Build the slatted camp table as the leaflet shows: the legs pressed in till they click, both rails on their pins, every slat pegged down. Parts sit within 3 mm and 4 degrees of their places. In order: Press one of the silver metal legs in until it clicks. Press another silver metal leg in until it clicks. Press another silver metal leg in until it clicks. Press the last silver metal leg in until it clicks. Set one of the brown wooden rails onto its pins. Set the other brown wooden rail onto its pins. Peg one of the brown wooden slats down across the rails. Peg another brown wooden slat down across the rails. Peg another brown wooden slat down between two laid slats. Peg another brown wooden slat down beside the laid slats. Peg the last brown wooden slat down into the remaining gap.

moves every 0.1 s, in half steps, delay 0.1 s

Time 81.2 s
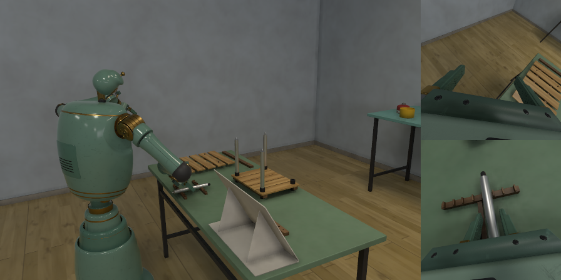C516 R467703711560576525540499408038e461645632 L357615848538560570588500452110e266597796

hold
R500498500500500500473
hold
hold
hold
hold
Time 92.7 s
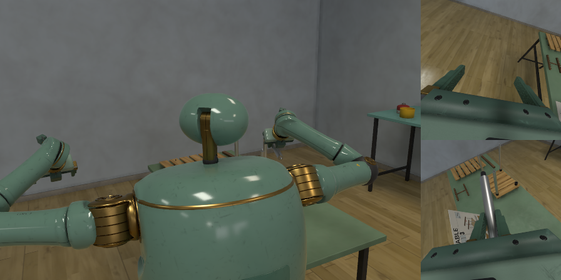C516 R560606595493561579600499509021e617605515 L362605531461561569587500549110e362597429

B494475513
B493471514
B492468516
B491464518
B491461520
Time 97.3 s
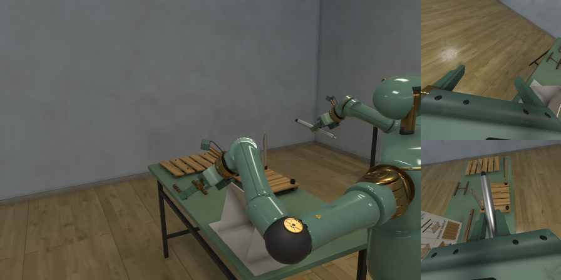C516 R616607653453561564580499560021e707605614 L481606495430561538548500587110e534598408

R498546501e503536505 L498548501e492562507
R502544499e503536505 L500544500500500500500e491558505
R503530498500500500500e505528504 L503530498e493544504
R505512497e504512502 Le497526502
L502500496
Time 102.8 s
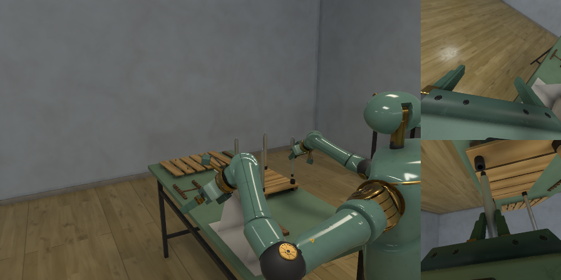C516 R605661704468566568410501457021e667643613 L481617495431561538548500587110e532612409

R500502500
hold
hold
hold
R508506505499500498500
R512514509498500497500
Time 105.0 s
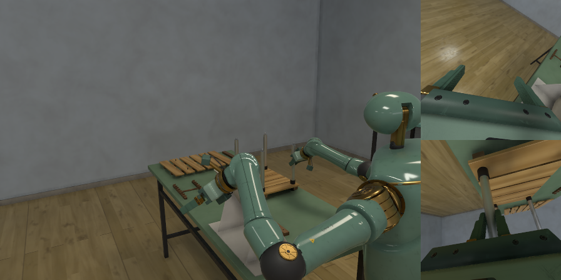C516 R606670706469566568409500459021e667645612 L481617495431561538548500587110e532612409

hold
R502496499499500498527
hold
hold
hold
hold
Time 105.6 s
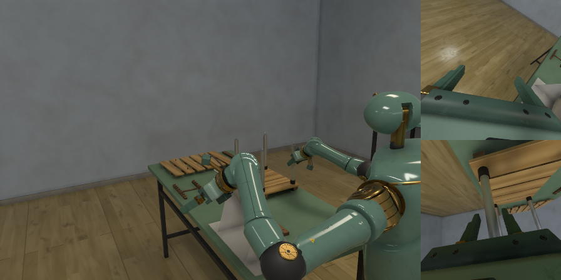C516 R606670706470567568409501459048e666645612 L481616495431561538548500587110e532612409

hold
R507494484502498499500
R516488460503494493500
R523486449505486485500
R520488451508478479500
R512492458511472472500
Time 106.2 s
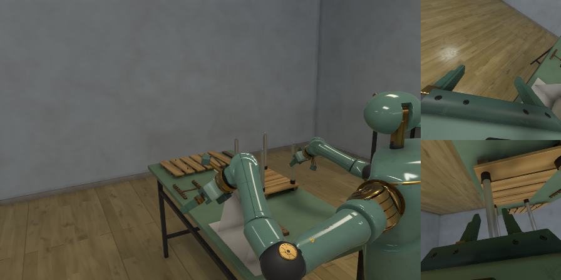C516 R609668699470567568411506455048e673648611 L481616495431561538548500587110e532612409

R501498462513470471500
R493502465513470471500
R488502465512470470500
R484502465512470470500
R481504465513470471500
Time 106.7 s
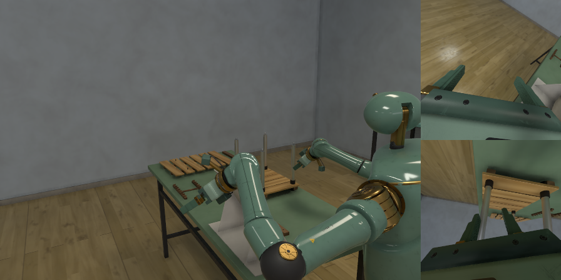C516 R609667690469567567431532436048e681649610 L481617495431561538548500587110e532612409

R479506461513470471500
R477506462511470472500
R476508463511472472500
R474508464513472471500
R473508463513470471500
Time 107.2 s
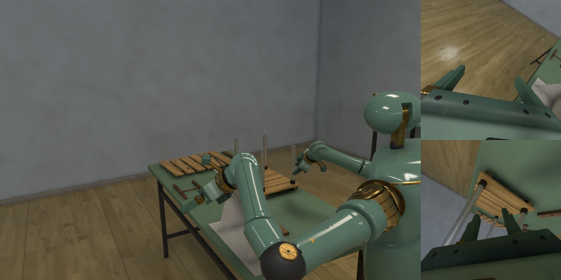C516 R603668680468568566461554426048e682648610 L481616495431561538548500587110e532612409

R470506462513470471500
R470508462511470472500
R470510462511472472500
R469510463513472471500
R469510463513470471500
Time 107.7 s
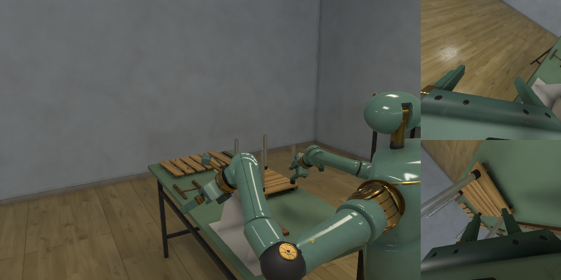C516 R596670671468568566497569427048e679648610 L481616495431561538548500587110e532612409

R468510461513470471500
R469508463513470471500
R468510461513470471500
R466512462512472474500
R467512464512472474500
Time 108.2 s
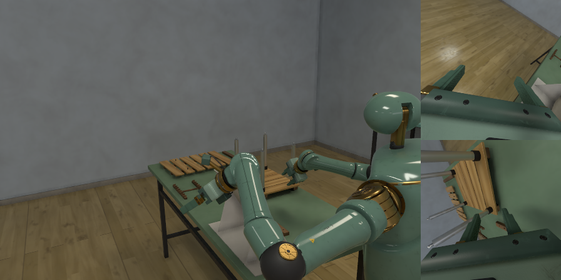C516 R587673661469569565535572440048e674648610 L481616495431561538548500587110e532612409

R466512462513470471500
R466510462513470471500
R466512462513472471500
R467512464513472471500
R466514462513470471500
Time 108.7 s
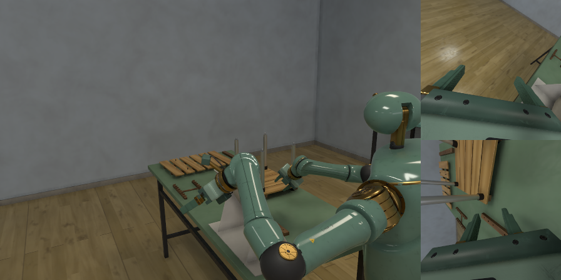C516 R578676651469570565566565462048e666649610 L481617495431561538548500587110e532612409

R467514464511470472500
R467514464511472472500
R465514465514472473500
R465516465514470473500
R466516467513470471500
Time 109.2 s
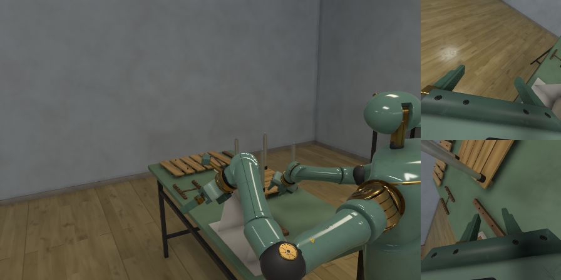C516 R569680642470570565587548489048e657648608 L481616495430561538548500587110e532612409

R469516467513470471500
R469518467513472471500
R468518470513472471500
R470520473511472472500
R473524474511470472500
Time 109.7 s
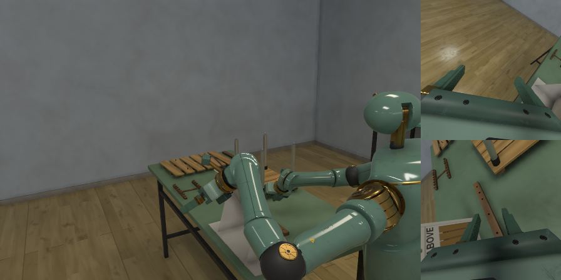C516 R560685634471570565596523518048e648647605 L481617495430561538548500588110e532612409

R479526480511472475500
R484526489509478480500
R492520495506486487500
R497510495503492493500
R499502498
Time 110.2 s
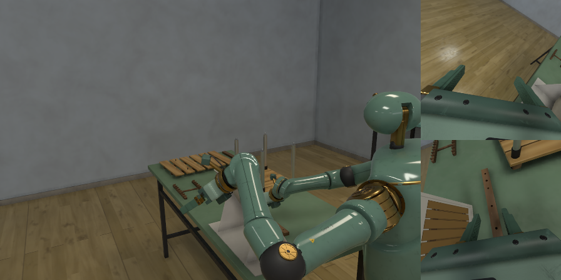C516 R555692630472570565592501539048e642646603 L481617495431561538548500587110e532612409

hold
hold
hold
R498524513503500501500
R495548524
R494556522503502501500
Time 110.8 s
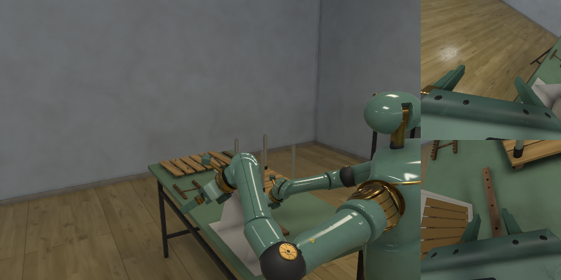C516 R554694631471570566592500540048e641646602 L481616495431561538548500587110e532612409

R497544514
R499530503
R501516502
hold
hold
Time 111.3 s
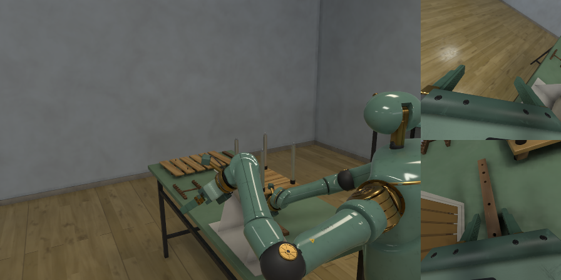C516 R553704634472569567592500539048e639649599 L481616495431561538548500587110e532612409

hold
R502500499500500500467
hold
hold
hold
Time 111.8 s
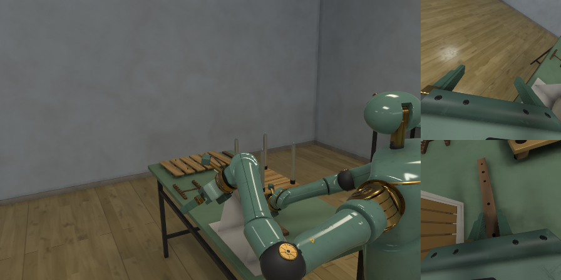C516 R553705634472569567592500539025e639649599 L481617495431561538548500587110e532612409

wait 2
R502468499e502484511
R503436501500504500500
R503408501
R503396501500504500500
R503388505500504500500
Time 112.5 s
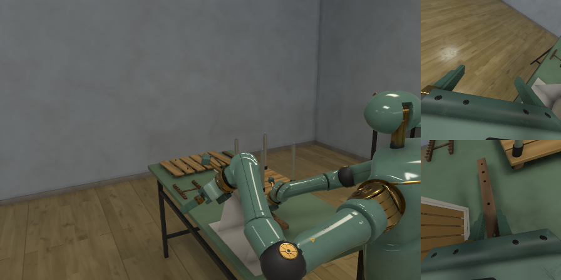C516 R554694634473569567593500538025e640645602 L481616495431561538548500587110e532612409

R506388506500504500500
R509386507502504499500
R511388510502506499500
R513388513500508500500
R517388518500508500500
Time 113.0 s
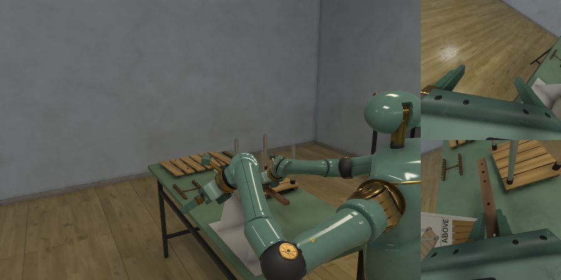C516 R555666635475569568594500535025e640637607 L481617495431561538548500587110e532612409

R522390522500508500500
R528394528500510500500e499452517
R539400535500512500500
R549408543502514499500
R564424553500518500500
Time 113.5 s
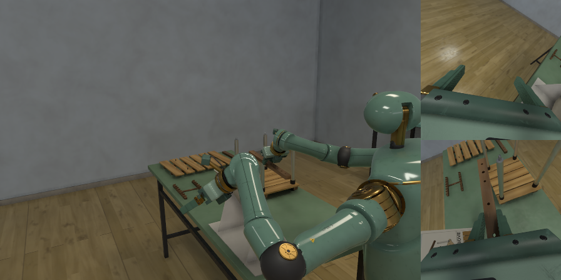C516 R561639642481569569596500527025e639626611 L481617495431561538548500587110e532612409

R574440558500520500500
R583462562500520500500
R589480563502522499500
R595496562500522500500
R598504558500520500500
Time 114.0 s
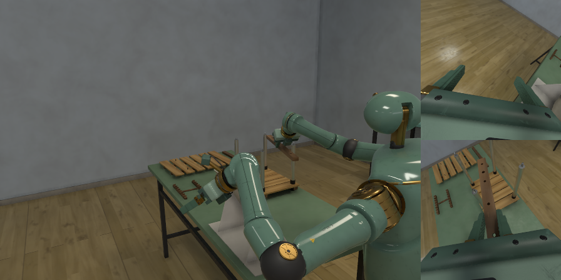C516 R581626657493569572599500510025e649621616 L481617495431561538549500587110e532612409

R598508556500518500500
R599510553500518500500
R600506550500516500500
R600502547500516500500
R599488546500514500500
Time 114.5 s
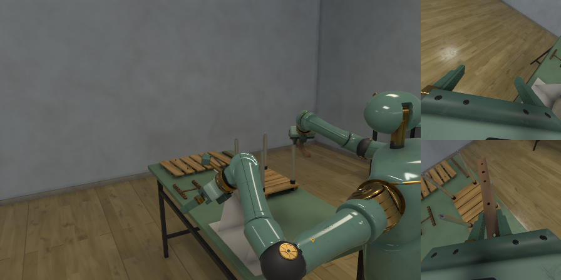C516 R606628671504569572600500494025e668622621 L481617495431561538549500587110e532612409

R593476543499510498500
R573466536501506497500
R551464528
R527476514
hold
